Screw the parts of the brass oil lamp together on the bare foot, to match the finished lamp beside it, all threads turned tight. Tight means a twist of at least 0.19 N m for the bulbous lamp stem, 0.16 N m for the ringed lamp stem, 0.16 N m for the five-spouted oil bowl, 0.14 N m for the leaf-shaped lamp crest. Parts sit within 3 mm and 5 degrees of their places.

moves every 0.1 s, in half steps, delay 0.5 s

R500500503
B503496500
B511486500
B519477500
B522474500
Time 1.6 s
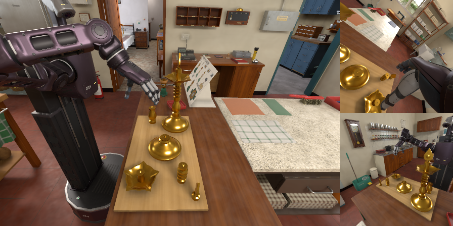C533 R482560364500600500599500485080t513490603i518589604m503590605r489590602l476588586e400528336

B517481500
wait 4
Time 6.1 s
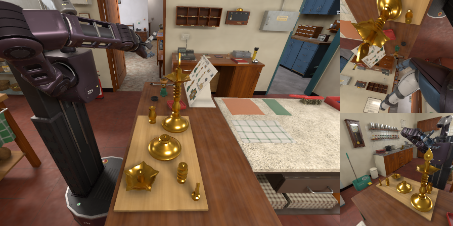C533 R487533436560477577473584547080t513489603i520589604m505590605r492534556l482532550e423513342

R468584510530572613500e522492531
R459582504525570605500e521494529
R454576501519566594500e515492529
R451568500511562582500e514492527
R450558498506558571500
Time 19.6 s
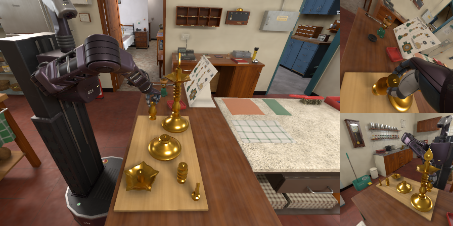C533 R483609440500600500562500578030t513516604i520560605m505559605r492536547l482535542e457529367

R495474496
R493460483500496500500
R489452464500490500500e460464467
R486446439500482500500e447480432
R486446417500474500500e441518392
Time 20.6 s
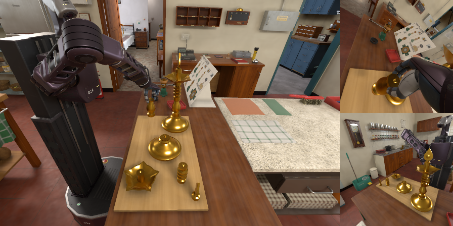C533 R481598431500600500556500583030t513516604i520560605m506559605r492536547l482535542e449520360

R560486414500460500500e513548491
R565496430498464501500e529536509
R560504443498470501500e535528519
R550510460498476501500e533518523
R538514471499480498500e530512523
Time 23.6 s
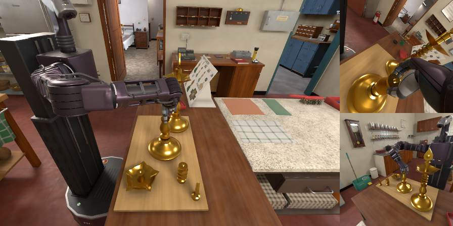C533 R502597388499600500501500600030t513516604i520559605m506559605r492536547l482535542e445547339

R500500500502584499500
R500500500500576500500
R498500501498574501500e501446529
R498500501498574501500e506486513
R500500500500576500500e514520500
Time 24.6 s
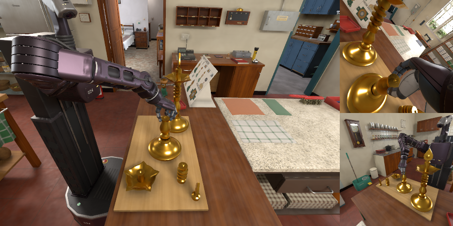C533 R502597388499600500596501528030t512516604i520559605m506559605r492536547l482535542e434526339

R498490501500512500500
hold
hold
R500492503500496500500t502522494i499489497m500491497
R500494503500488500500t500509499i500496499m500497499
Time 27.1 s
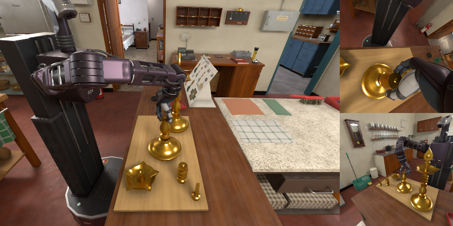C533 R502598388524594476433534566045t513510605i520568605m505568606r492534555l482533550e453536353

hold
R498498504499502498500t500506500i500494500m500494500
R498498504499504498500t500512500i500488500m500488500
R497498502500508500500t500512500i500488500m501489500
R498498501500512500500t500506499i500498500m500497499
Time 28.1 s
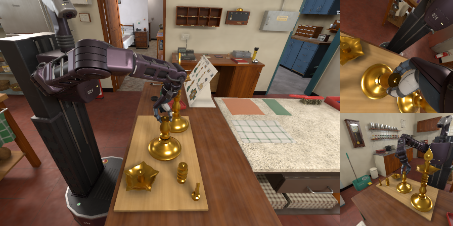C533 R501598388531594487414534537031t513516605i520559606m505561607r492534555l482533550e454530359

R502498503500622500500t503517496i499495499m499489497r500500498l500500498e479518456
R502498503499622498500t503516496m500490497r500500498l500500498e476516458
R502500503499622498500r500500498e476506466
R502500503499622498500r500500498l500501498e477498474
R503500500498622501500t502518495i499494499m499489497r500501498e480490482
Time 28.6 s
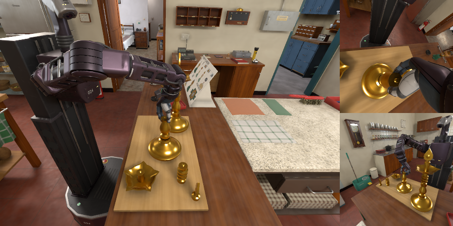C533 R502598388517594470453534581030t512518604i520559604m505562605r492534552l482533547e452531356

R503500500498622501500t503521494i499493499m499488496e484492487
R502500499498624501500t502519495i499494499m500489497r500501499l500501499e489494491
R502500499497622500500t502517496i500495499m500490497r500501499e494490499
R502500499497624500500t502519495i499494499m500489497e501492504
R500500500498624501500t502517495i499495499m500490497
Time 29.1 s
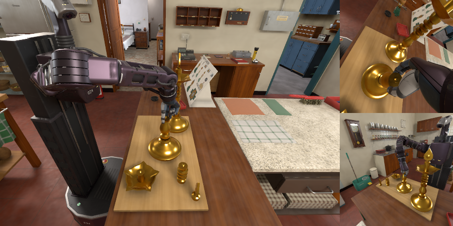C533 R501599388483594470546534582030t513518604i520559604m505562605r492534549l482534544e447533347

R499500498500624500500t503520495i499494499m500489497r499501499
R499500498500624500500t504522493i499493498m500488496
R497498500498622501500t504525492i499491498m499487496e516472540
R497500500500624503500e518466551
R497500500500624503500
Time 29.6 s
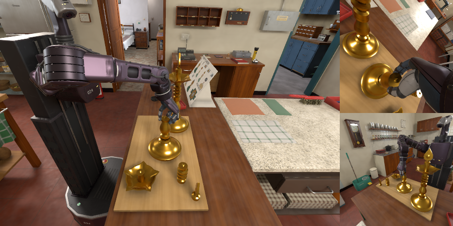C533 R501599388466594499594534502030t513518604i520559605m505562605r492535548l482535543e445531345

R496500501501624502500e519482545
R496500501501622502500
R496500501501608502500e515492536
R497500502501586502500e509486538
R497498502501552502500
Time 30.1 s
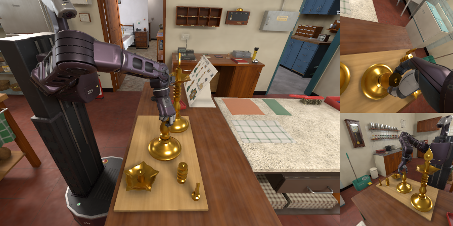C533 R501599388483594529549534420029t513518604i519559605m504562605r491536547l482535543e448525353

hold
hold
Rt503517496i499495499m500490497
Rt503519495i499494499
R498500501502498499500t502510498i500497499m500495498
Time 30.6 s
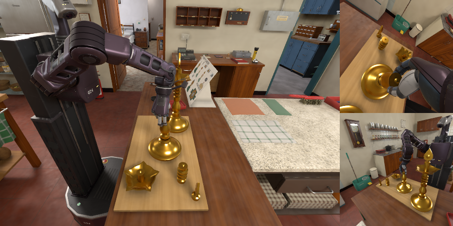C533 R502599388512594531468533411029t513518604i519559605m504562605r491536547l482535543e452521365

R498500501502494499500t500501500i501500500m500499500
R498498501502480499500t500498500i500502500m500502500
R501498502503458500500t500497499i500504500m500505500
R501500502501430502500t500493499i500508500m500507500r500500501l500500501e490498482
R501500502500404500500t499493500m501505500r501497503l500500503
R502498503500388500500t500496500r500499504l500499503
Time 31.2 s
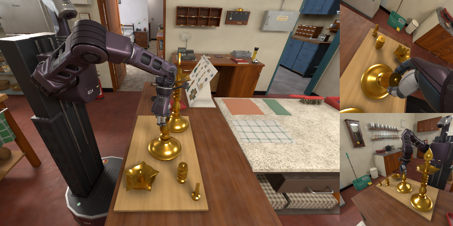C533 R502599388512594531467533412030t513518604i519559605m504562605r491536547l482535543e452521365

R503498505502380499500r500499503l501498505e480510458
R502498506500378500500t500501500r500501504l501498503e482526449
R502498506500378500500l501499502
R502500506500378500500l500500501
R499500506500378500500r500500502l500500502
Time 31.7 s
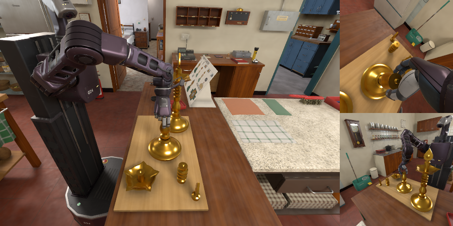C533 R502599388494594533516534407045t513510604i520567605m505568605r492534549l481535545e450521361

R497500507500378500500
R497498507501380502500e495536472
R497498507501378502500r500499501
R497500507502378499500
R496500505502378499500e509538491
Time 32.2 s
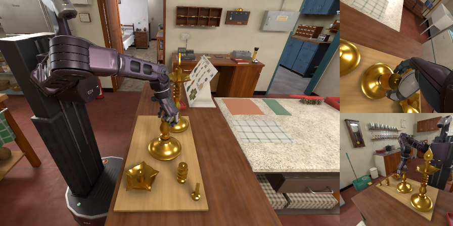C533 R502599388468594511588534467045t513510604i520568605m505568605r492535554l482533549e446527350

R495500503500378500500e515526504
R495498503500376500500
R495500503500376500500e523518518
R494500502500378500500e522494528
R494500502500378500500e520468539
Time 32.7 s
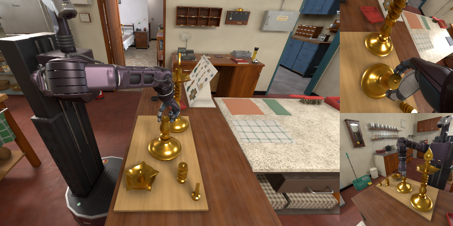C533 R501599388473594479573535559045t513510604i520568605m505568605r492534556l482533550e445537343

R494498502500378500500e521464544
R496498501500378500500e517464545
R494498499500386500500e514468541
R497498500500400500500e510468539
R497498500500428500500e507472531
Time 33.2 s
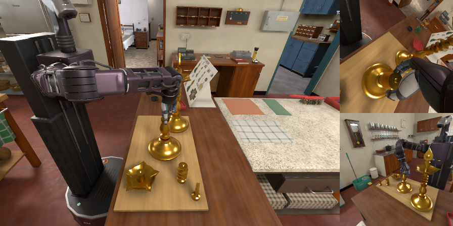C533 R502599388505594466486534593045t513510604i520568605m505568605r492534556l482533550e450541346

hold
R498498501500490500500
R498500501
hold
Rt500507500i500494500m500494500
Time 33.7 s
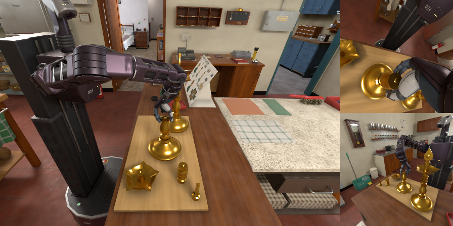C533 R502599388530594484417534544045t513510604i520568605m505568605r492534556l482533550e454533356

R498498504499502498500t500513500i500488500m500488500
R498498504499504498500m500488500
R500498503500506500500t500503500i500500501m500500499
R500500503500512500500t501512497i499499499m500496497r500500498l500500498
R500500503500532500500t502522493i499494498m500491496
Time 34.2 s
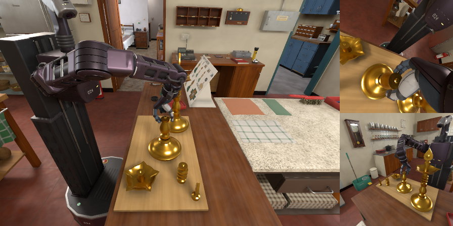C533 R502599388531594487413534536045t513511604i520568605m505568605r492534556l482533550e454531358

R498500504500556500500t502525492i499489497m500490497r500500497l501500498e492492496
R499500506499584498500t503526492i499488498m499487497l501501498
R501500504497606500500r500500498e482504471
R501500504497620500500i498489497r500500498l500500498e482520457
R502500503499622498500t505527491r500500498l500500498e478524452
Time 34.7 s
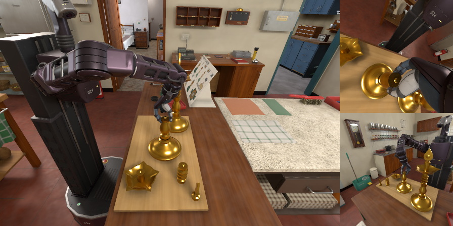C533 R502599388530594485416534542030t512518604i520561605m505562604r492534555l482533549e454531358

R504500502499622498500e476514458
R504500502499624498500r500500498l500500498e476506466
R503500500497624500500e477496474
R503500500497622500500e480492482
R503500500497622500500r500501498l500501499e485494486
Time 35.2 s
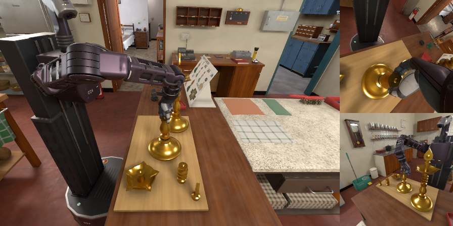C533 R502599388509594467472534590029t511518604i520559605m504561605r492534551l482534546e451532354

R500500500498624501500e490494492
R500500500498624501500e496490501
R500500500498622501500e501490509
R499500498498622501500
R499500498498624501500r499501499l500501499
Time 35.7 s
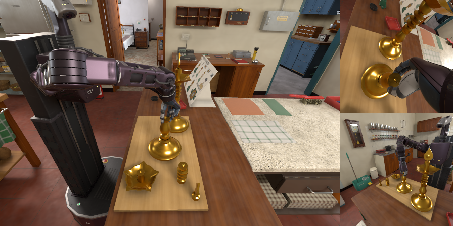C533 R502599388475594477570534563029t513518604i520559605m504561605r492534549l482534544e445533345

R499500498500622503500
R497500500500624503500e519474541
R497500500500624503500e521472547
R496500501500624503500
R496500501501622502500e520488542
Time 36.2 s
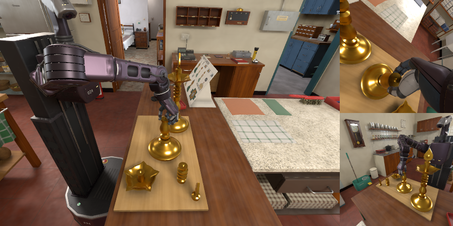C533 R501599388467594508592533481029t513518604i520559605m504561605r492535548l482535543e445531346

R496500501501622502500e519484548
R497500502501608502500e516482547
R497500502501586502500
R498500501501552502500
hold
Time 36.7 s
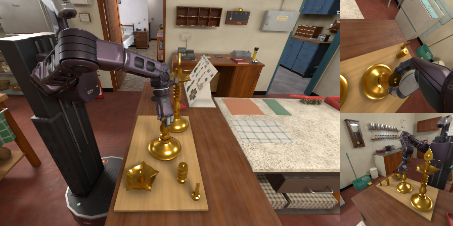C533 R501599388490594532530533411029t512518604i520559605m504561605r491535547l481536543e449525355

hold
hold
R498500501503496500500t502514497i499495499m501494499
R500500500503490500500t499500500i500500501m500499500
R501500502503470500500t500498500i500502500m500502500
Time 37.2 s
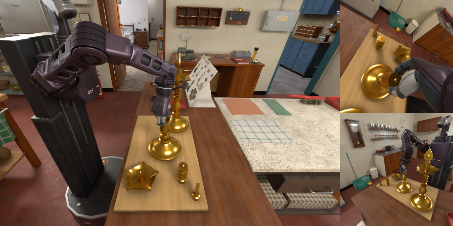C533 R501599388513594530465533412029t512518604i520559605m504561605r491535547l481536543e452522364

R503500500503444500500t500496500i500504500m500505500e491498487
R502500503503414500500t500492500i500509500m500509500r500500501l500500501
R502498503502394499500i500508500m501506500r500499505l501498503
R501498504502384499500t500496500i500504500r500499504l501497504e481508459
R502498503500380500500t501500500l500499503
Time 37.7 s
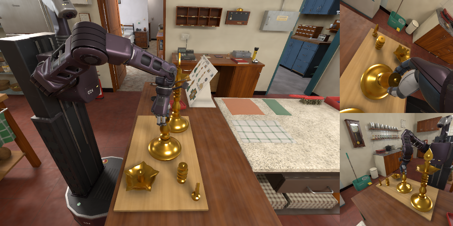C533 R501599388511594531468533411031t512516605i520559605m504560605r491535547l481536543e452522364

R502498506500378500500r501498503l500500502
R502500506500378500500l500500501e485540447
R500500507500380500500t500501500l500500501
R499500506500380500500r500500501l500500501
R499498506500380500500r499501502l501499503e491534470
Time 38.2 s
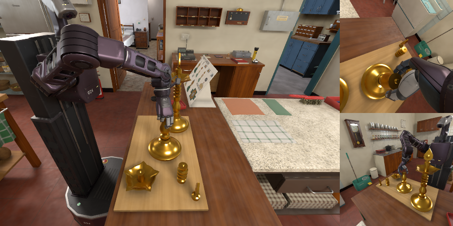C533 R502599388485594531542534416047t512509605i520568605m505568605r491534551l482533546e449523357

R497498507500380500500
R497500507500378500500l500500501
R496500505501378502500e506536488
R495500503501380502500
R495498503500380500500e516526506
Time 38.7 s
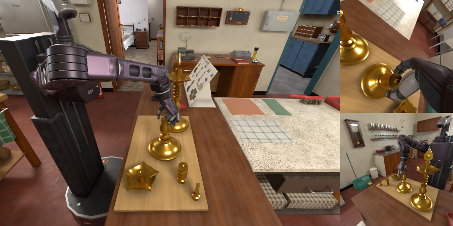C533 R502599388465594502594535493045t513510605i520568605m505568605r492533554l482533548e445531346

R493500505502378499500l501500501e518522512
R493500505500378500500e520504522
R495500503500378500500e521482534
R496498501500378500500e521468541
R496498501500378500500e520468542
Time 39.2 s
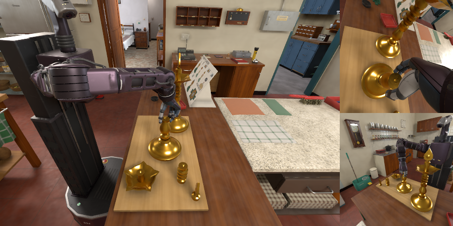C533 R501599388479594472554535577045t513510605i520568605m505568605r491533555l482533550e446540343

R494498499500378500500e519472541
R496498498500378500500e515464546
R496498498500380500500e510452552
R497498500500392500500e507452551
R497498500500414500500e503464539
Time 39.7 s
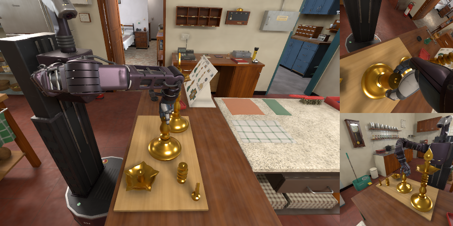C533 R502599388513594469462534586045t513510605i520568605m505568605r491533555l482533550e451539349

R498498501500446500500
hold
hold
hold
hold
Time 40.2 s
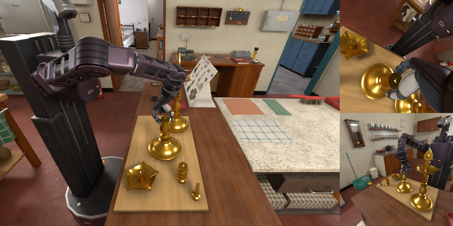C533 R502599388533594494407534517045t513510605i520568605m505568605r491533555l482533550e454529360

hold
R498500501500502500500t500506500i500494500m500494500
R498500501500504500500t500512500i500488500m500488500
R498500501500508500500t500512500i500489500m500488500
R498498504499512498500t500504499i500499500m500499500
R501500504499530498500t501513497i499497499m500496498r500501498l500500498e500496503
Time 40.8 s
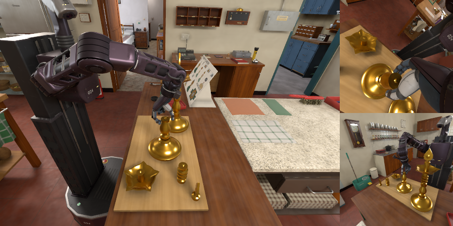C533 R502599388534594499406534502045t513510605i520568605m505568605r491533555l482533550e455527363

R501500504500554500500t503523493i499492498m500491496r500500497
R499500506500584500500i499491497m500490496e496510481
R499500506499606498500t503518495i499492498m500491497r500500498l501500498e492520464
R501500504499618498500t503520494i499491498m499490497r500500498e486522456
R501498504499622498500t503523493i498490498m499489497r500500498l501500498e482520454
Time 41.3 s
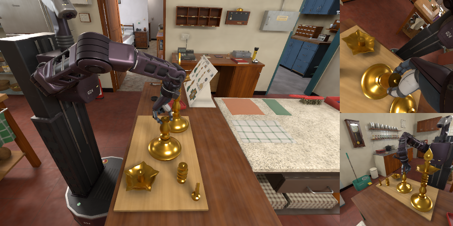C533 R501599388534594497406534508032t512517605i520560605m505562606r491533555l482533550e454527363

R501498504499622498500t504524492m499488496r500500498l500500498e478522452
R502500503499622498500r500500498e478520454
R502500503499620498500i499489497r500500498l500500498e477514460
R504500502499622498500e477500470
R504500502499622498500e478496476
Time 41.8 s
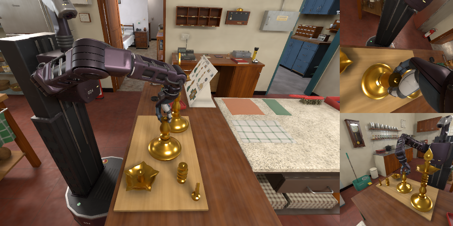C533 R502599388521594473441534573030t512518604i520559605m505562605r491534552l482533547e453530358

R503498500497622500500t503521494i499491498m500491497r500501499l500501499e481490484
R503498500498622501500t502517496i499493499m500493499e485490489
R502500499498622501500t503519495i499492498m500492498r500501499l500501499e489490495
R500500500498622501500t502517495i499493498m501493498r500501499l500501499e496498498
R500500500498622501500t503520495i498492498m501492498
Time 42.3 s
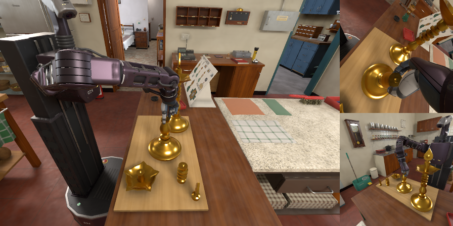C533 R502599388488594468533534588029t513518604i520559605m504561604r492533549l482533544e448534348

R500500500498622501500t503522493i498491497m500490497r500501499
R499500498498622501500t504525492i498490498m500489497r500501499
R497500500498622501500
R497500500500622503500
R497500500500622503500i499490497e519472548
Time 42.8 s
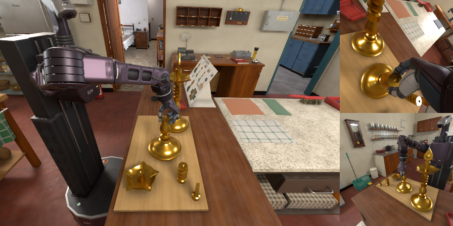C533 R501599388466594494592534517029t512518604i520559605m505561604r492535548l482535543e444532345

R497500500500620503500
R496500501500622503500e520480549
R496500501501620502500
R497500502501606502500
R497500502501584502500e511492529
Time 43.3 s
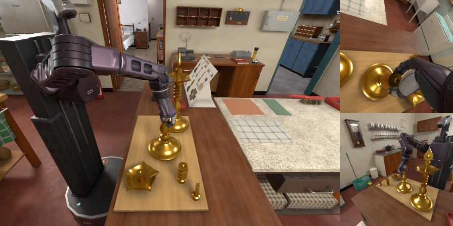C533 R501599388478594526562534429029t512518604i520559605m505561605r492536547l482535543e447527351

R498500501501550502500
R500498503503522500500
R500498503503506500500
hold
Rt506525492
